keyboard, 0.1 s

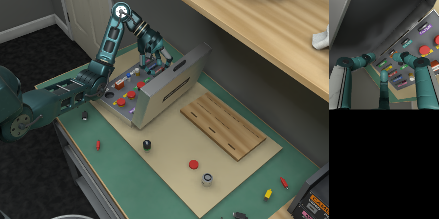R -7 836 957, 30 95 -6, -84 29 46, 44, tips 0 -30 152, 26 15 152, -26 15 152. Base. Camera 1900, 1 75 67, 100 -1 0

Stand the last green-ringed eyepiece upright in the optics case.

> d2 r21 s16 q1 l1
